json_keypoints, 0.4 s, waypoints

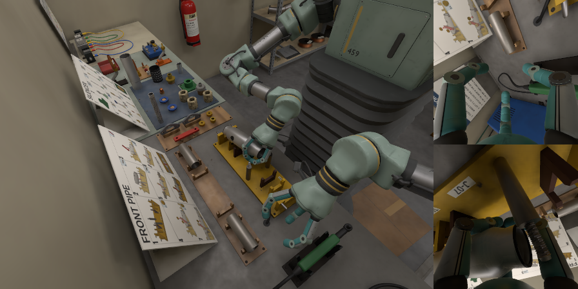R 460 -82 59, 60 0 -80, 69 50 52, 1, tips 0 -14 139, 7 1 138, -4 0 137. L 566 172 165, 57 -7 -82, -82 -5 -57, 68, tips 0 42 147, 36 -21 147, -36 -21 147. Base. Camera 764 255 687, -30 -57 -76, -84 53 -7
{"right": {"points": [387.7, -82.0, 154.6, 452.7, -87.4, 53.3, 467.4, -77.0, 64.4], "thumb": [0.0, -13.9, 139.4], "index": [7.5, 1.0, 137.9], "middle": [-4.2, 0.2, 137.0]}, "left": {"points": [497.2, 181.0, 263.4, 530.0, 170.1, 140.5, 601.8, 174.5, 190.4], "thumb": [0.0, 41.7, 146.6], "index": [36.2, -21.0, 146.8], "middle": [-36.2, -21.0, 146.8]}, "base": [0.0, 0.0, 0.000]}

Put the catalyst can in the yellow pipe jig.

{"right": {"points": [387.5, -81.8, 155.1, 449.8, -89.2, 51.8, 469.6, -75.1, 66.7], "thumb": [0.0, -15.7, 144.9], "index": [7.9, 4.7, 143.8], "middle": [-4.0, 2.6, 143.4]}, "left": {"points": [497.2, 181.0, 263.4, 529.8, 170.0, 140.4, 602.0, 174.4, 190.5], "thumb": [0.0, 41.6, 147.2], "index": [36.6, -21.2, 146.9], "middle": [-36.6, -21.1, 146.9]}, "base": [0.0, -0.1, -0.001]}
